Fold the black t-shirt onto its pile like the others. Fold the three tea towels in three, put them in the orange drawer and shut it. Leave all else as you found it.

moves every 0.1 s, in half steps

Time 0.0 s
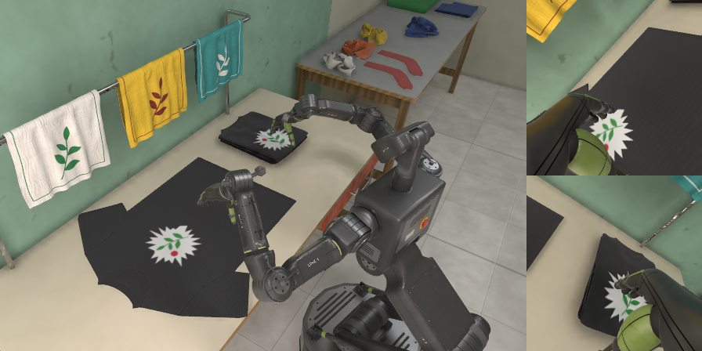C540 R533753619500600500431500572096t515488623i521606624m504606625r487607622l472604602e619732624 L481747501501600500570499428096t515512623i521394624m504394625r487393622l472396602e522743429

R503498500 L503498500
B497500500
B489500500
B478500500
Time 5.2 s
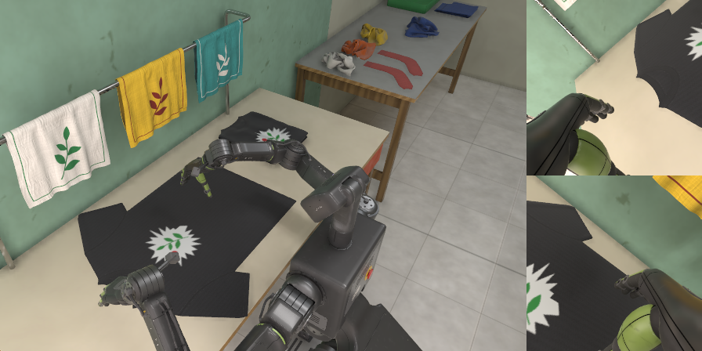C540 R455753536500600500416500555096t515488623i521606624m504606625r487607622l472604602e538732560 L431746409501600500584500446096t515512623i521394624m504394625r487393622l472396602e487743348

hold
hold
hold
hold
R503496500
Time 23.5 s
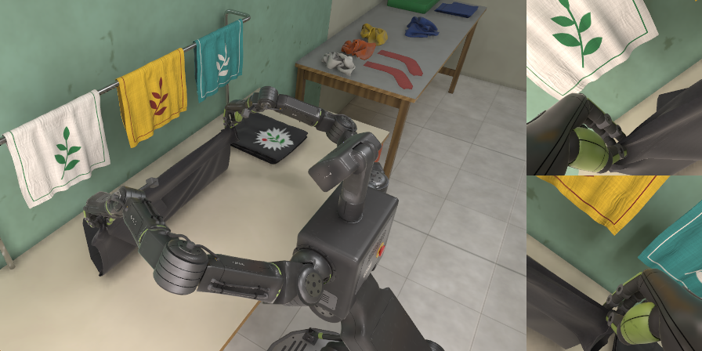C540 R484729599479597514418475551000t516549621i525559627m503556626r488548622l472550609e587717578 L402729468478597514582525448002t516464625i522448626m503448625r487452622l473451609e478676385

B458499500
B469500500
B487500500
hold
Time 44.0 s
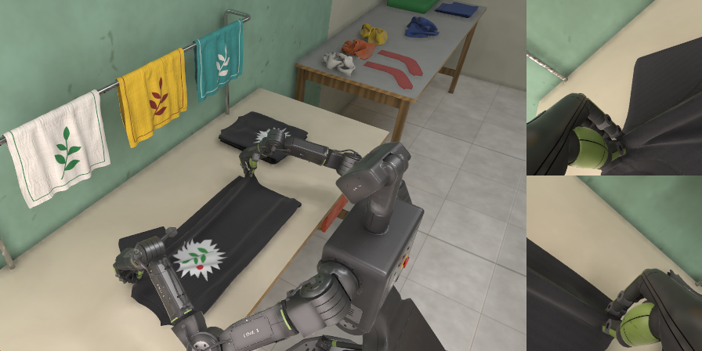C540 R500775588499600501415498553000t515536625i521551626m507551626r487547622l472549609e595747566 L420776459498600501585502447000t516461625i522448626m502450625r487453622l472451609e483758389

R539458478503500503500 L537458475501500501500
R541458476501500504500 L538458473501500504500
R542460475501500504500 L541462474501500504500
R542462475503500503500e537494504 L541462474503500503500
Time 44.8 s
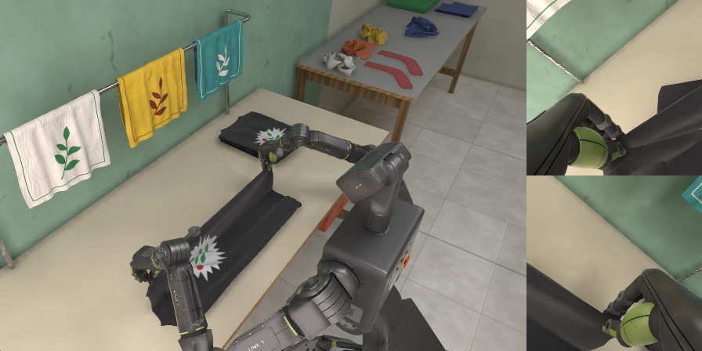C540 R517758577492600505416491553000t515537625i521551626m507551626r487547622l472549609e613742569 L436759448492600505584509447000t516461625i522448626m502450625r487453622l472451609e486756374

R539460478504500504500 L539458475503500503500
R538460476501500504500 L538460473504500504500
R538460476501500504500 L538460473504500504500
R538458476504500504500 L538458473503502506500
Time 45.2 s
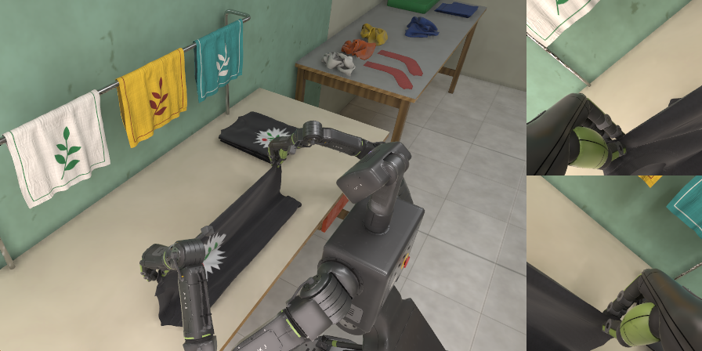C540 R526750572488599507416486553000t515537625i521551626m507551626r487547622l472549609e621737570 L444751442488599508584514448000t516461625i522447626m502450625r487453622l472451609e488753368

R539458478504500504500 L537458475503500506500
R539458478503500506500 L539460475504500504500
R539460478503500506500 L539460475504500504500
R538460476504500507500 L538460473503500506500e506466462
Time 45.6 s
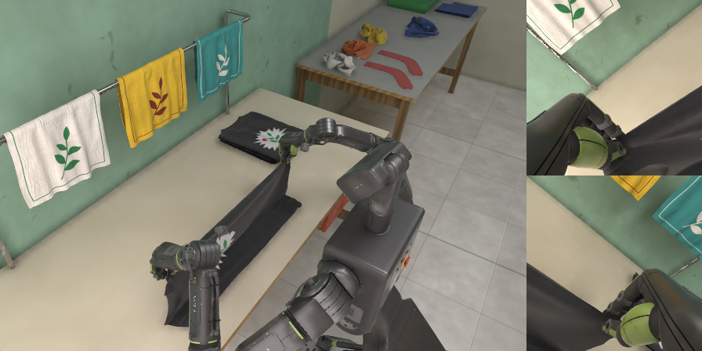C540 R534741568484598510417481552000t515537625i521551626m507551626r487547622l472549609e628732570 L453742437484598510583519448000t516461625i522447626m502450625r487453622l472451609e489750363

R538460476504500507500 L539458475503500506500e508456455
R539460478504500504500 L541458474504500507500e512462459
R535464479504500504500 L535464476505500506500e516460461
R526474484503500506500 L526474481503500503500e514462465
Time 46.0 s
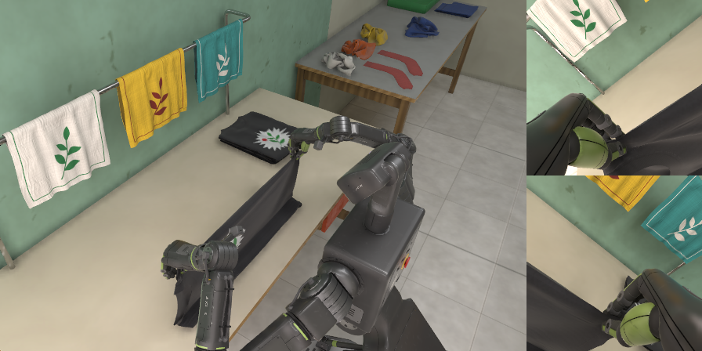C540 R542733563479597513418475552000t515537625i521551626m507551626r487547622l472549609e636727568 L461733432479597513582525449000t516461625i522447626m502450625r487453622l472451609e492741354

R516484491 L517482489
R506492497 L507490496501502501500
hold
hold
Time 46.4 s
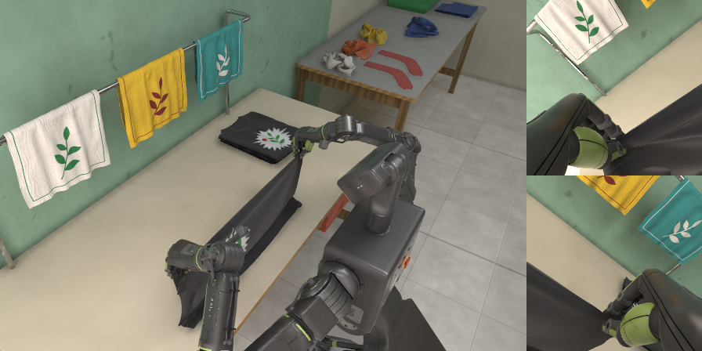C540 R544731562478597514418474552000t515537625i521551626m507551626r487547622l472549609e638725567 L463731431478596514582526448000t516461625i522447626m502450625r487453622l472451609e493739351

hold
R501498499
hold
hold
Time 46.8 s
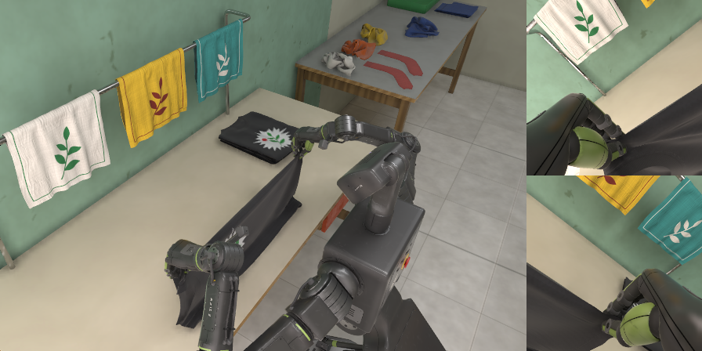C540 R544731561478597514418474552000t515537625i521551626m507551626r487547622l472549609e638725568 L463731431478596514582526448000t516461625i522447626m502450625r487453622l472451609e493739351

hold
hold
hold
hold
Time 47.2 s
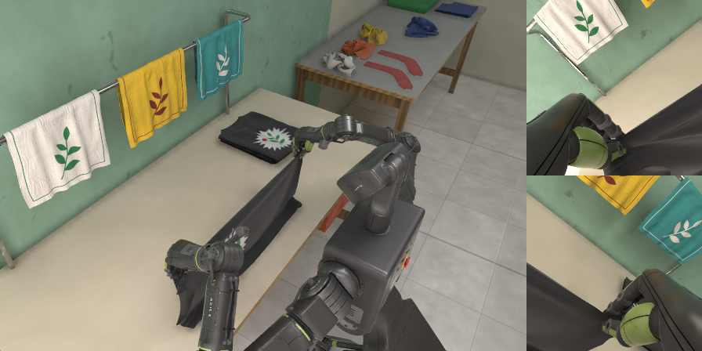C540 R543731561478597514418474552000t515537625i521551626m507551626r487547622l472549609e638725567 L463731431478596514582526448000t516461625i522447626m502450625r487453622l472451609e493739351

hold
hold
hold
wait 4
R506492497500500497500 L506490495499500499500
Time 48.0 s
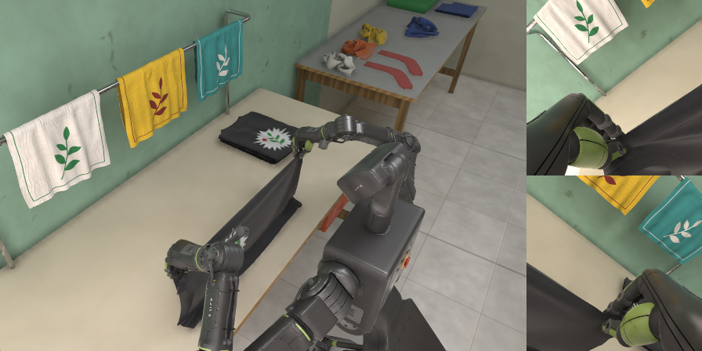C540 R543731561478597514418474552000t515537625i521551626m507551626r487547622l472549609e638725567 L463731431478596514582526448000t516461625i522447626m502450625r487453622l472451609e493739351

R512484495499500496500 L512482492496500496500
R509486495497500494500 L510480493495500494500
R501494499496500493500 L503488497496500493500e493478501
R488510508 L485510508e503484492
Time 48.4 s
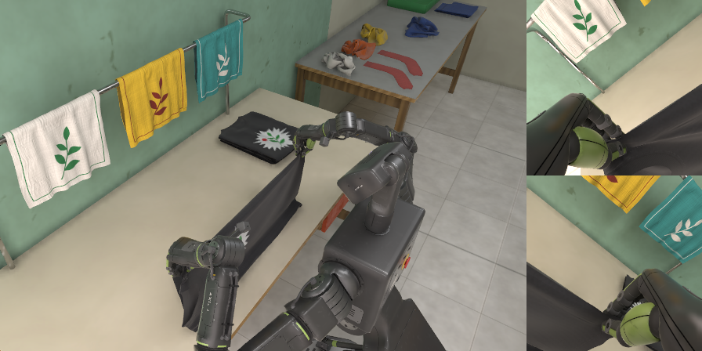C540 R545729561482598512417478552000t515537625i521551626m507551626r487547622l472549609e635726569 L465728430482598511582521448000t516461625i522447626m502450625r487453622l472451609e491735352

R475526517499500499500 L471530516e506500495
R468534521499500499500 L467538520499498499500
R465534521497500497500 L465536521497500497500
R465534521496500496500 L464534522497500497500
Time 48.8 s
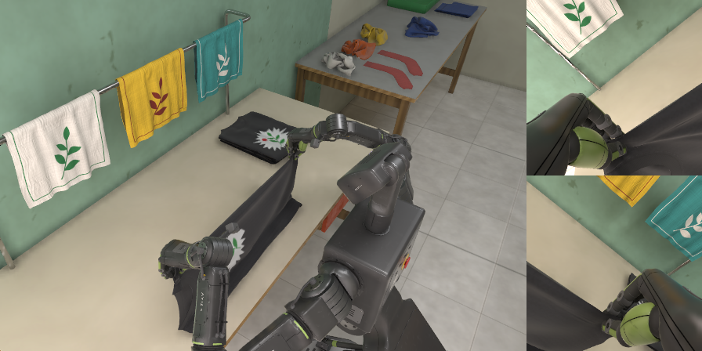C540 R538736565484598510417481552000t515537625i521551626m507551626r487547622l472549609e630730569 L458736434484598510583519447000t516461625i522447626m502450625r487453622l472451609e490737353

R466534523497500494500 L464534522497500494500
R466532523497500494500 L465534521497500494500
R465532521497500494500 L465534521496500496500
R465534521497500494500 L466534523496500496500
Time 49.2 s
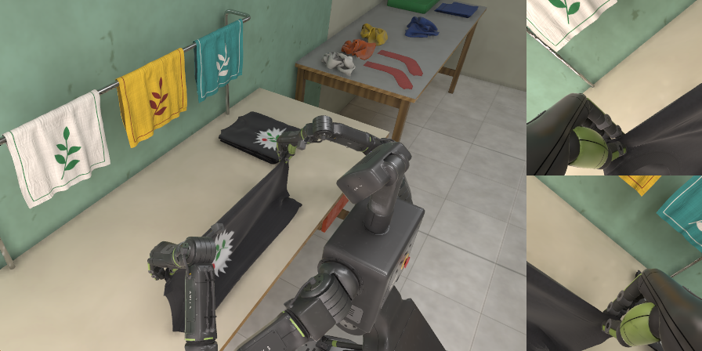C540 R531744570489599507416487553000t515537625i521551626m507551626r487547622l472549609e623734570 L450744439488599507584513447000t516461625i522447626m502450625r487453622l472451609e488742359

R466532523496500496500 L466532523497500494500
R468532521496500496500 L467534520497500494500
R468534521499500496500 L467534520496500496500
R468534521499500496500 L467534520497498497500
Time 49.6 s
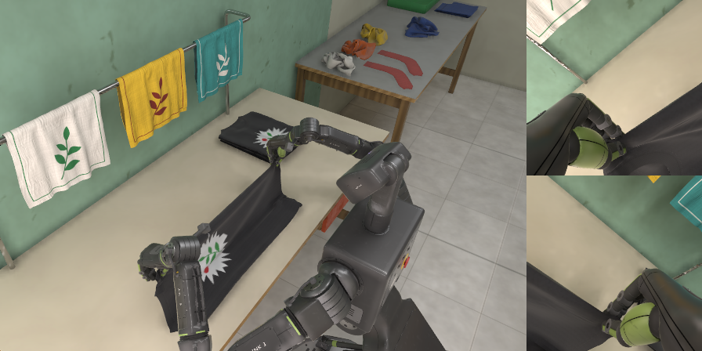C540 R523752574493600504416492553000t515537625i521551626m507551626r487547622l472549609e616738570 L442752444493600504584508447000t516461625i522447626m502450625r487453622l472451609e485745366

R468534521497500494500 L467534520497498497500
R468532521496500496500 L468534521496500496500e493522534
R468534521497500497500 L465534521497500494500e493522539
R468534521499500496500 L465536521497500494500
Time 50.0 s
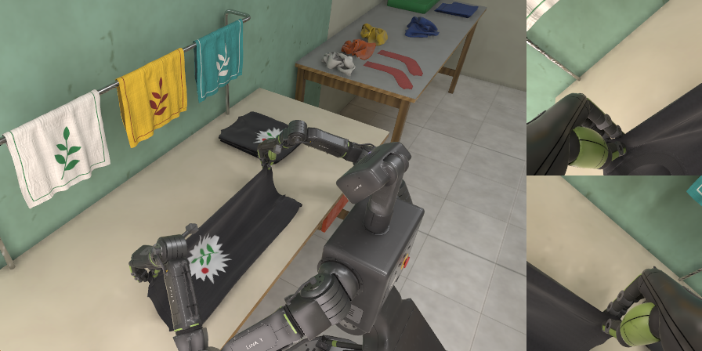C540 R515760579497600502415496553000t515537625i521551626m507551626r487547622l472549609e609742569 L434761448497600502585503447000t516461625i522447626m502450625r487453622l472451609e484750373

R468534521497500494500 L467534520497500497500
R466532523497500494500 L467534520497500497500
R466532523497500494500 L465532521496500496500
R467532520496500496500 L465532521497500494500
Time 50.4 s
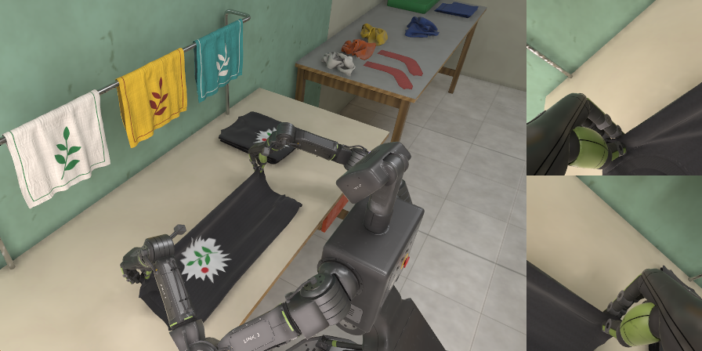C540 R508768584502600499415502553000t515537625i521551626m507551626r487547622l472549609e600744568 L426769453501600499585498447000t516461625i522447626m502450625r487453622l472451609e482752381

R465532521496500496500 L466532523496500493500
R466530523497500494500 L464532522495500494500
R465530524497500494500 L464530522496500496500
R465532524496500493500 L464530522497500494500
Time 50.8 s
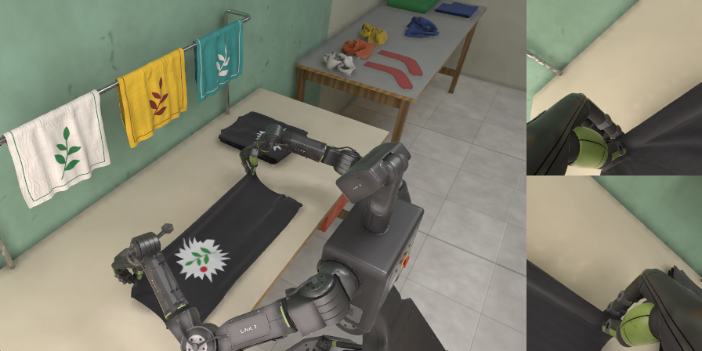C540 R500775589507600496415508553000t515537625i521551626m507550626r487547622l472549609e590744566 L418777458507600495584492447000t516461625i522447626m502450625r487453622l472451609e480751390

R464530522496502493500 L462530524496500493500
R464528522496502493500 L464530522495498494500
R465528524496500493500 L464528522495498494500
R471522518497500494500 L471524518497500494500
